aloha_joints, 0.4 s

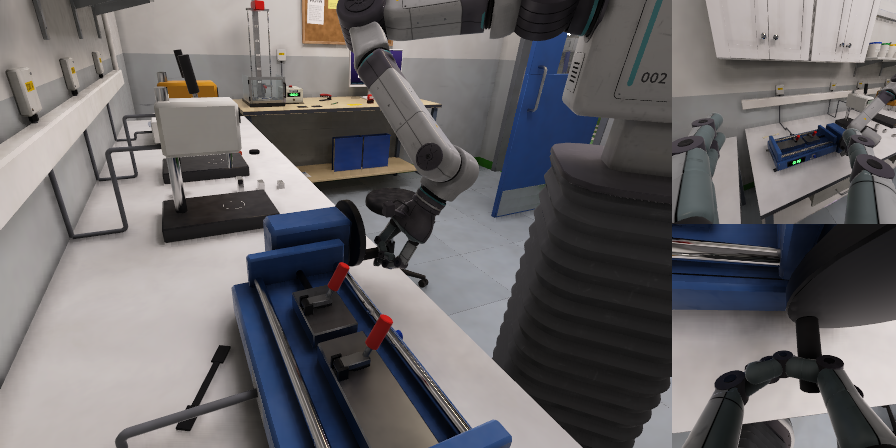R joints 43 87 -89 127 -152 72 16, 261 -463 911, 23 -44 -87, -70 -70 17, 0, tips 0 7 130, 12 -19 105, -12 23 149. L joints 12 39 -5 123 -79 53 -135, 443 96 1350, 38 -92 -7, -93 -38 -4, 126, tips 0 75 145, 12 -74 147, -12 -74 147. Torso joints 426. Camera 888 -317 1316, -83 -33 -44, -38 92 3
[0.210, 0.673, -0.089, 2.140, -1.371, 0.917, -2.354, 1.00, 0.000, 0.075, 0.145, 0.012, -0.074, 0.147, -0.012, -0.074, 0.147, 0.757, 1.518, -1.548, 2.216, -2.659, 1.250, 0.274, 0.00, 0.000, 0.007, 0.130, 0.012, -0.019, 0.105, -0.012, 0.023, 0.149, 0.426]

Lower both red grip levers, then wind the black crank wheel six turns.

[0.209, 0.672, -0.091, 2.143, -1.373, 0.915, -2.354, 1.00, 0.000, 0.075, 0.145, 0.012, -0.074, 0.147, -0.012, -0.074, 0.147, 0.846, 1.738, -1.476, 2.389, -2.501, 1.278, 0.145, 0.00, 0.000, 0.018, 0.123, 0.012, -0.022, 0.107, -0.012, 0.008, 0.145, 0.426]
